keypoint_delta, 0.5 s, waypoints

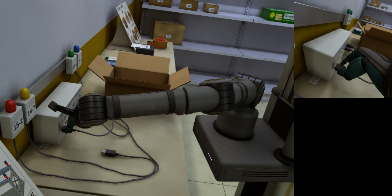R -183 439 645, -52 85 12, 11 -8 99, 2, tips 10 30 103, 13 52 105, 6 38 53. Base. Camera 492, 5 44 90, 99 -12 0

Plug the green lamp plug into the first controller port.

R491502498500499504499500495t508528486i506469483m500500500 B500500500
